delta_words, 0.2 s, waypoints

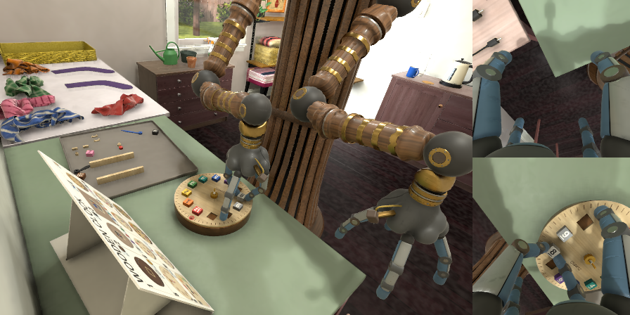R 77 542 637, 0 100 0, -88 0 48, 19, tips 0 -19 179, 116 0 177, 0 20 179, -115 0 177. L 412 497 406, 0 100 0, -87 0 50, 195, tips 0 110 179, 110 0 179, 0 -110 179, -110 0 179. Base. Camera 603, 6 54 84, 99 -10 0

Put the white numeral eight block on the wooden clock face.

R down 1 open 2t500500500i500500499m500502500r500500500 L right 0 tipaway 0 B500500500
